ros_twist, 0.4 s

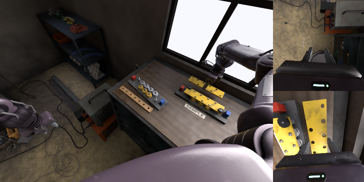R 446 -651 79, 0 0 -100, 47 -88 0, 60. L 449 324 111, 17 7 -98, 38 -92 0, 42. Base. Camera 127 -28 662, 58 -20 -79, -32 -95 0

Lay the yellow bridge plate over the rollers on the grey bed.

right_twist: {linear: {x: 0.054, y: 0.205, z: 0.058}, angular: {x: 0.00, y: -0.02, z: -0.05}}
right_gripper: {position: 0.050}
left_twist: {linear: {x: 0.000, y: 0.000, z: 0.000}, angular: {x: 0.00, y: 0.00, z: 0.00}}
left_gripper: {position: 0.042}
cmd_vel: {linear: {x: 0.000, y: 0.000}, angular: {z: 0.000}}
